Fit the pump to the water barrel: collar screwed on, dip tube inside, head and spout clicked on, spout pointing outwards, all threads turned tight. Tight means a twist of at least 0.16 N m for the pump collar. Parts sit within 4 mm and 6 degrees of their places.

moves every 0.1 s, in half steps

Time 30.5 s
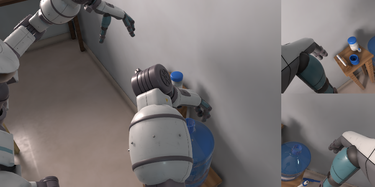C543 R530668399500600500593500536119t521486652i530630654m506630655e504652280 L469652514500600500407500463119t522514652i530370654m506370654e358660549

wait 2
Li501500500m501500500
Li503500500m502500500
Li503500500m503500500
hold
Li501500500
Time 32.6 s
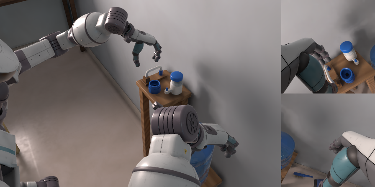C543 R543668361500600500593500536119t521486652i530630654m506630655e483649248 L503681505501600500411501454070t522487653i534398655m509396654e385678541

R529500415 L556548484501496498500t499500500i500501500m500501500
R527498421 L539532491501496498500t499500500i500499500
R521500429 L523522495t500502500
R516500447 L510510497
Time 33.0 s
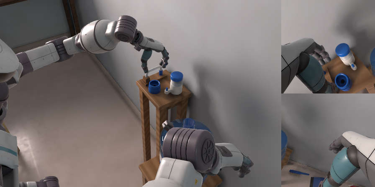C543 R548668345500600500593500536119t521486652i530630654m506630655e472647238 L511688503501600501412501452068t521486653i534398655m509397654e392683538

R512500467
R506500485
hold
hold
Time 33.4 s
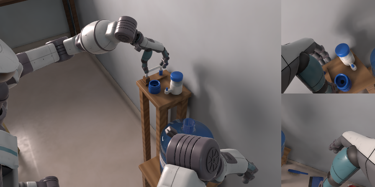C543 R549668342500600500593500536119t521486652i530630654m506630655e469646236 L511688503501600501412502452068t521486653i534398655m509397654e393683538

L498524499
L498552496500498500500
L498582496e472528497
L500594497501498498500e468530497
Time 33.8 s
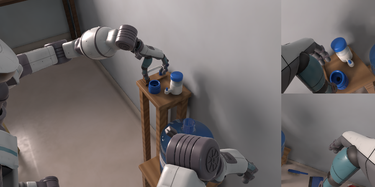C543 R549668342500600500593500536119t521486652i530630654m506630655e469646236 L510700503501600501413502452068t521486653i534398655m509397654e390686537

L498594499e469532495
L498584499t500498500i500502500m500502500e475530494
L500558500t500495500i500505500m500505500
L500534500t500491500i500509500m500508500
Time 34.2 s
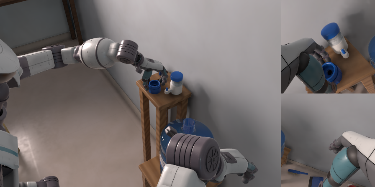C543 R549668342500600500593500536119t521486652i530630654m506630655e469647236 L510715503502600501413502451062t522483653i534401655m509400655e385692536

L500512500498500499500t500495500i500505500m500505500
Lt500496500i500505500m500505500
Lt500501500i500501500m501500500
Lt501485498i499508499m500507498
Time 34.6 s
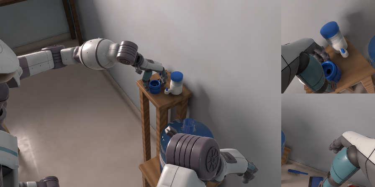C543 R549668342500600500593500536119t521486652i530630654m506630655e469647236 L510715503502600501413502451055t521481653i534405655m509405655e384693536

Lt502468493i498516497m500514496
Lt504456487i498522495m499520493
Lt504459488m499519494
Li498523495m499520494
L500496500t503465490i498521496m500518495
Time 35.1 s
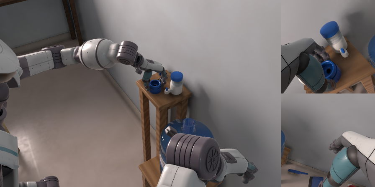C543 R549668342500600500593500536119t521486652i530630654m506630655e469647236 L510716503502600501413502451050t521477653i534406654m508407654e384693536

L500480500500498500500t503469492i498518497m500516496
L501464496500496500500t502474494i498515497m500513497
L496452478500484500500t502478496i498513498m500511498
L490452456500472500500t502481497i499512498m500509498
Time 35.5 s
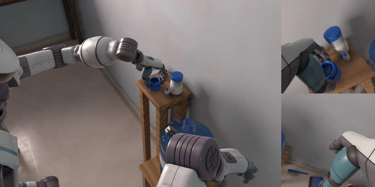C543 R549668342500600500593500536119t521486652i530630654m506630655e469647236 L510709502502600500415502447051t521478653i534406654m509407654e387692536

L488468442500462500500t502482497i499511498
L489488440502460501500t502483497m500508498
L493500441502458501500t502480497m500509498e571520462
L499500443500460503500t502477496i498512498m500510497e572514461
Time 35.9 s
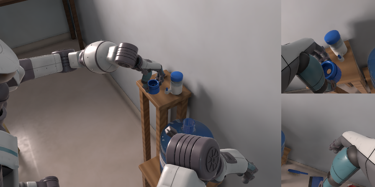C543 R549668342500600500593500536119t521486652i530630654m506630655e469647236 L508705490503600501433503426052t521479653i534406654m509407654e399696530

L506500450500466503500t502475495i498514498m499511497e569486476
L512500459502472501500t502474495e558436505
L512502467502474501500m500511497e551396524
L514498470499474502500e554378524
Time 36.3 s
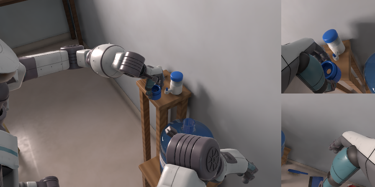C543 R549668342500600500593500536119t521486652i530630654m506630655e469646236 L509706481502600503450503413051t521478653i534406655m508407654e411685529

L519500470497472500500e562380510
L528498468497470500500e568386495
L536498464499466502500e582386475
L542498461499462502500t502476496i499513498e587394461
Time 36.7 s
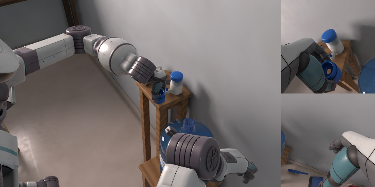C543 R549668342500600500593500536119t521486652i530630654m506630655e469646236 L514705475502600502470503405051t521478653i534406655m509407654e425662528

L546500459499460502500e590404446
L548498461500458500500e586418438
L548498461500458500500e579430434
L548498461500460500500e572442431
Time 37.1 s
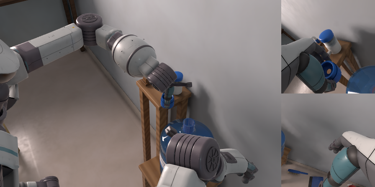C543 R549668342500600500593500536119t521486652i530630654m506630655e469647236 L524705467501600503500503400051t521478653i534406655m509407654e442645517

L549498459500460500500t502477496m499510498e566452429
L547500458500460500500e564460425
L547502458500460500500i498512498e560466423
L548498461500460500500e557472420
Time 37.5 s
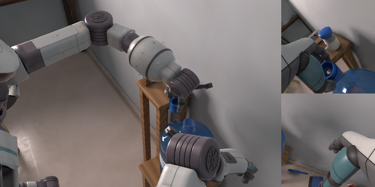C543 R549668342500600500593500536119t521486652i530630654m506630655e469646236 L534705458501600503528503404051t521478653i534406655m508407654e455636501

L544498463500462500500t502478496m500509498e549478424
L539498466500466500500i499512498e539482432
L529500474501476498500e526488450
L519500484501484498500e515494469
